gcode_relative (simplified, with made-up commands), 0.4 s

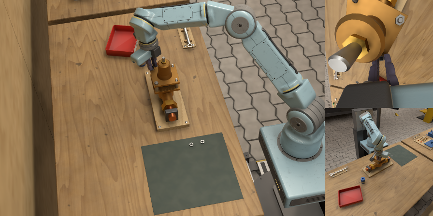R 553 -293 160, -9 11 -99, 83 56 -1, 12. Base. Camera 693 1013 1480, -8 -64 -77, -98 18 -5

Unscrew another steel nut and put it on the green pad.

G91 G1 X-2.3 Y0.7 Z-0.9 A-4.4 B-3.1 C-1.6 S26.8
